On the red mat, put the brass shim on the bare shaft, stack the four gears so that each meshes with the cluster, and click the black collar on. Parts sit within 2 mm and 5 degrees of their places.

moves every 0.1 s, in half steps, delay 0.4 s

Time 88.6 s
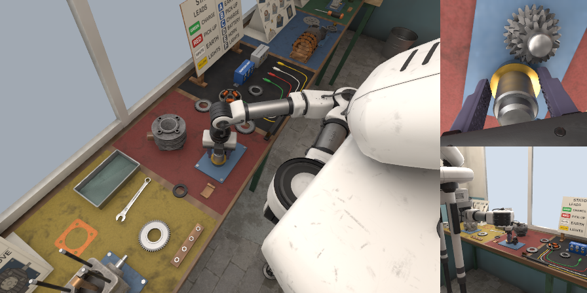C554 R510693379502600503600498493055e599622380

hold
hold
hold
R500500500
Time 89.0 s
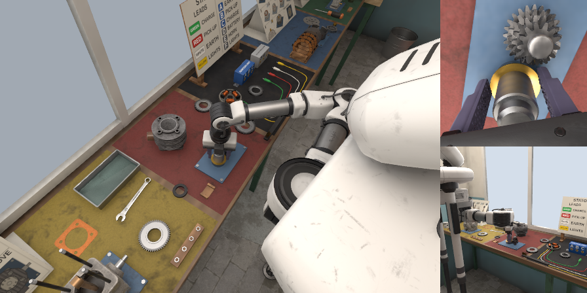C554 R510694379502600503600498493055e599623379

hold
hold
hold
R500486500500502500500
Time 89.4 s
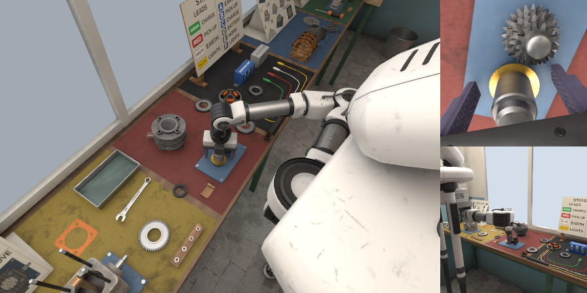C554 R511694379502600503600498493091e599623379

R501460502498508501500
R505440509498516501500
R509436516498524501500
R516440531498528501500
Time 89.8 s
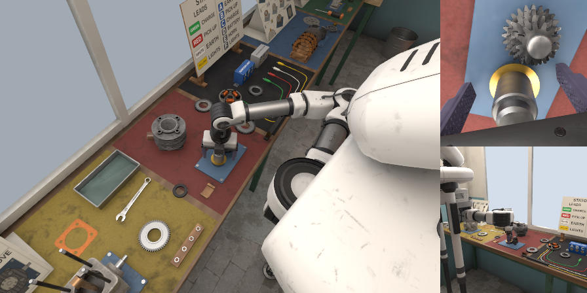C554 R510694379502600503600498493095e599623379

R526446551498528501500
R535454573498518501500
R542466591498502501500
R546478601498492501500
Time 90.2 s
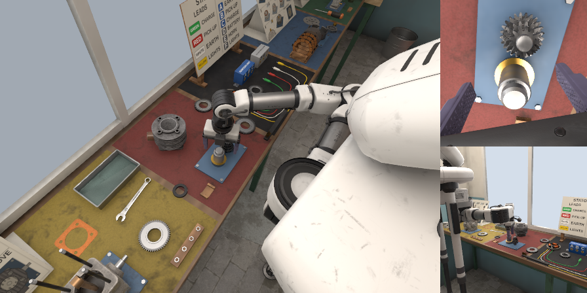C554 R512682381502600502598499480095e601617378

R547490605498490501500
R548498607
R548502610501504502500
R546506611503510500500
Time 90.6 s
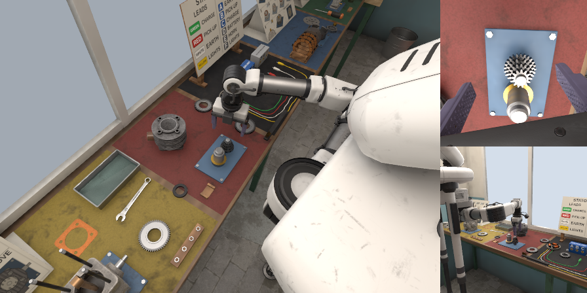C554 R519673397501600500596499471095e606614373

R545508609503514500500
R542510609502516499500
R543512611502518499500
R543512611503516500500
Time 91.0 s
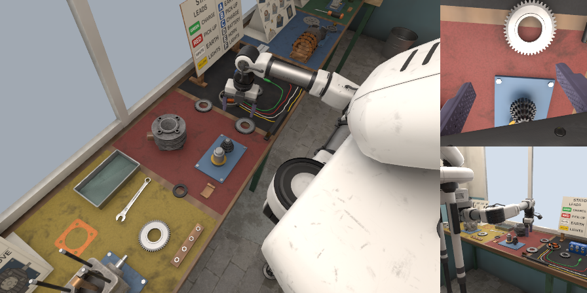C554 R529673420500600499596500472095e607616373

R545512609503512500500
R545516609503502500500
R544522608502492499500
R540532598502480499500
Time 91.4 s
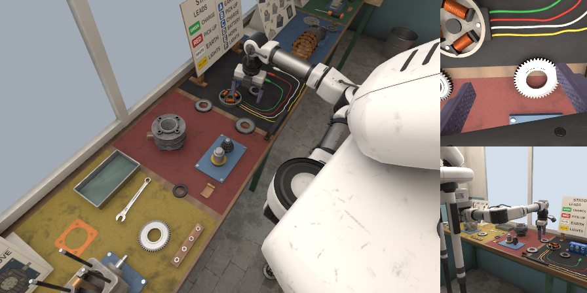C554 R538675442500600499592500461095e602618377

R535540583503472500500
R531546566504470499500
R522548550504472499500
R515548535503478497500
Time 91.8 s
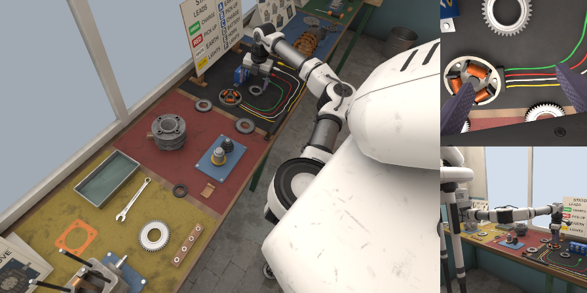C554 R548679464500600499592500462095e592621383

R508548522502486499500
R502536511
hold
hold
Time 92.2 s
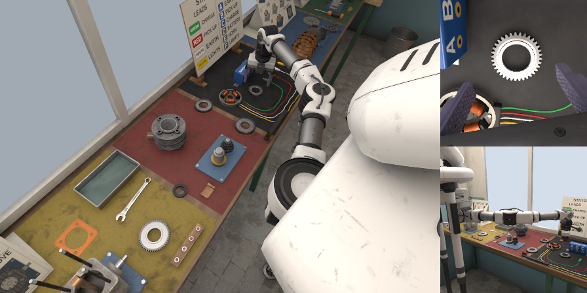C554 R554688476499600499598501481095e581626389

hold
R500500500
R502506499
R505516493
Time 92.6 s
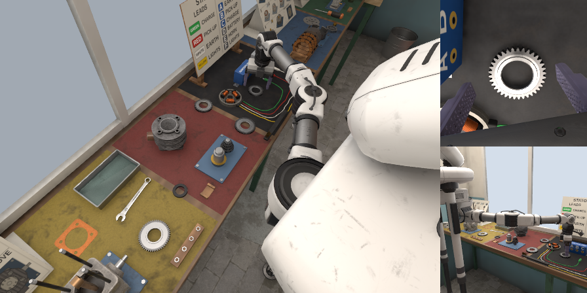C554 R554694478500600499599500485095e576630391

R505526490
R505528493
R500524497
R500518500
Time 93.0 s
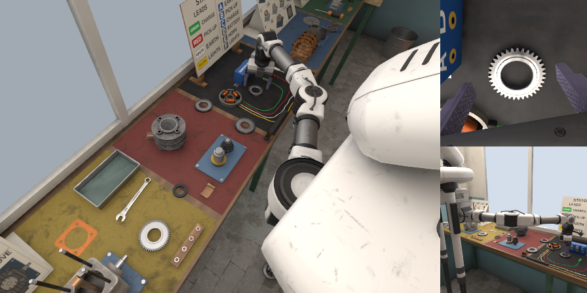C554 R554695478500600500599500485095e577630391

R500510500
hold
hold
R500500500500500500460
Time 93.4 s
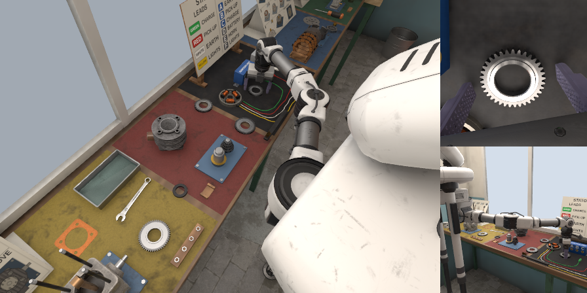C554 R555700477500600500599500485095e579632390

R500500500500500500460
R500500500500500500460
hold
R500500500500500500460
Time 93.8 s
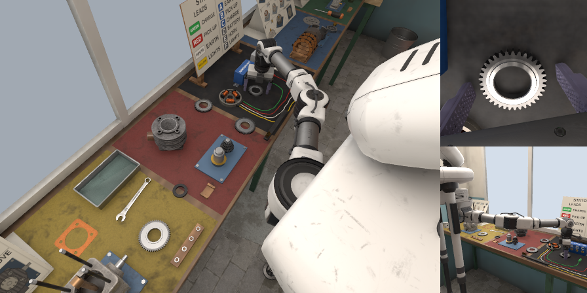C554 R555701477500600500599500485095e579633390

R500500500500500500460
R500496500500500500490
R502474496500502500490
R502446487500504500490
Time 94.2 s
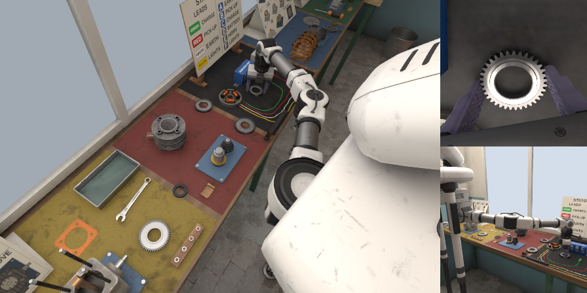C554 R555701477500600500599500485070e579633390

R499424469500506500500
R494418447500508500500
R482428425500508500500
R469442407
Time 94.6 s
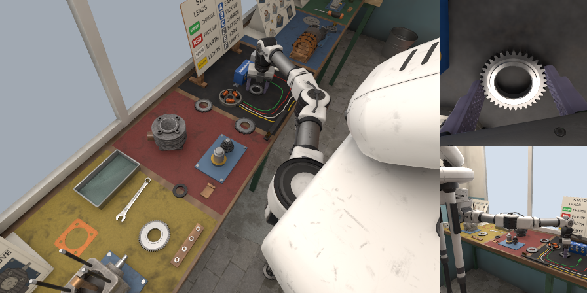C554 R555698476500600500599500484070e579632390

R459456398497500500500e561480460
R452462396
R449468396497498500500
R448472394498496501500
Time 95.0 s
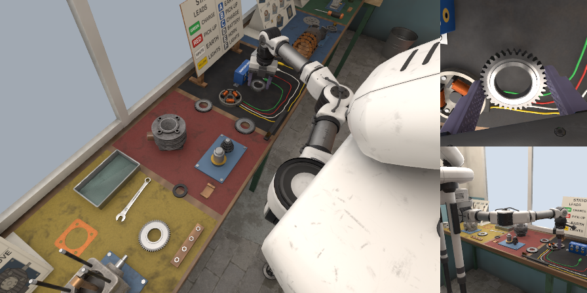C554 R553683464500600501598500479070e592623384

R448476394
R448478394
R448480394497498500500
R446480393
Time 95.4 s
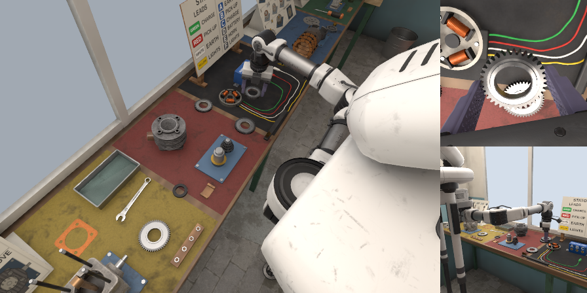C554 R543675443501600501598499480070e603619376

R445478394497498500500
R445478394497498500500
R446482396498496501500
R446490396498496501500
